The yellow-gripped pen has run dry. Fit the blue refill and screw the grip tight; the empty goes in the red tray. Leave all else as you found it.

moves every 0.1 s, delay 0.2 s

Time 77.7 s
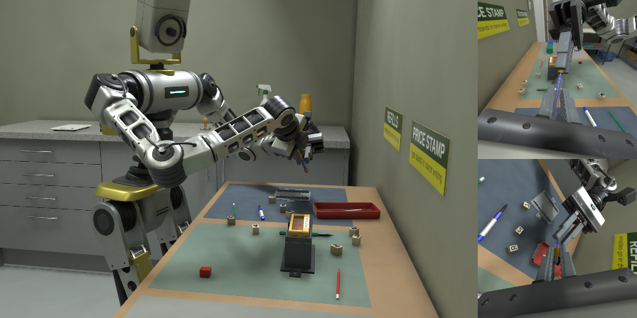C511 R542556551532561572544423546011e462549488 L546562559481527406405520525013e508570659

R501501502
R501501501
R500501501
R500501501499498497500
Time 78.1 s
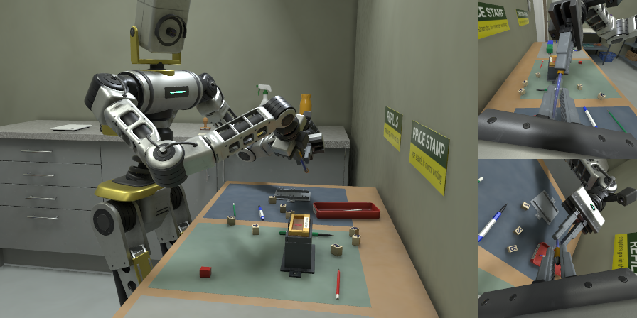C511 R542556552532561572544423546011e462549488 L546562559481527406405520525013e508570659

R500501501493486483500
R501500501485474468500e500503502
R501500501482468461500
R501500501482468463500
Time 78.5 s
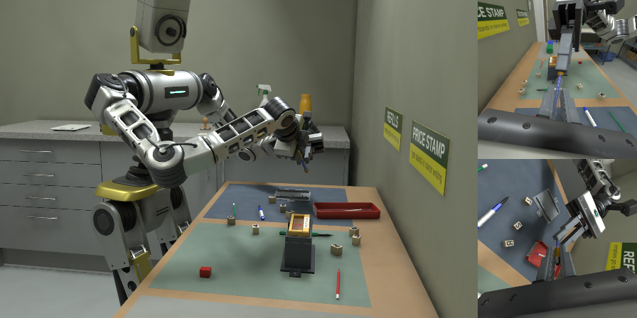C511 R543557552533561572514421560011e462550489 L546562559481527406405520525013e508570659

R501501502489480476500
R501502502496493491500
hold
hold
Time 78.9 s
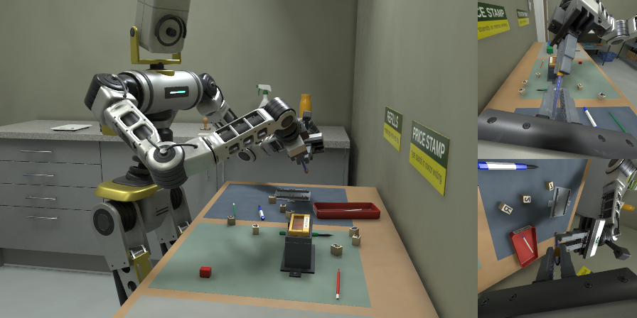C511 R543557553533561572468435569011e462550489 L546562559481527406405520525013e508570659

R500500501508514516500
R500500501516527533500
R501500501519533539500
R501500501519533539500
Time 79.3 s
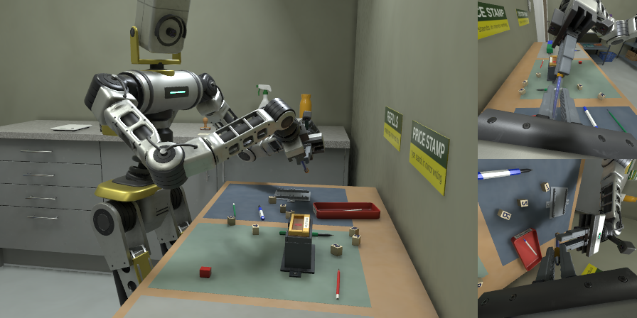C511 R543557553532561572498424565011e462550489 L546562559481527406405520525013e508570659

R500500501519534539500
R500500501519534539500e500503503
R500500500519533539500
R500501500519533540500
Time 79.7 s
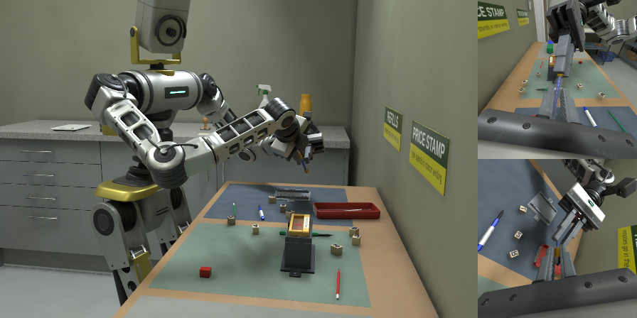C511 R543557553533561572567431527011e462550490 L546562559481528406405520525013e508570659

R500501500519534540500
R500501500519534539500
R500501501519534539500
R500501500519534540500
